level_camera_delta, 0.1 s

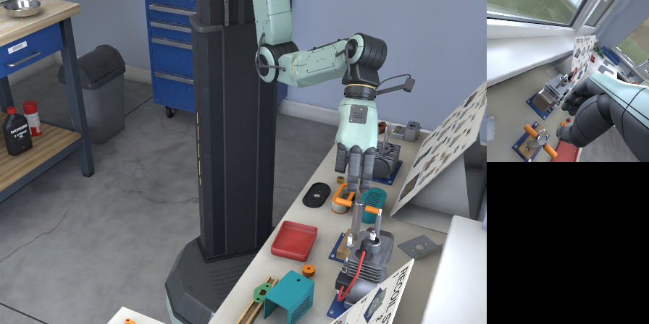R 246 676 1010, 1 100 0, -24 0 -97, 33, tips 19 30 149, 31 82 150, 8 82 150, -13 49 80. Camera 887, 0 53 85, 100 0 0

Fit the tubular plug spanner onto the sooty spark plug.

R511526523500520501500t500500500i500500500m500500500r500500500
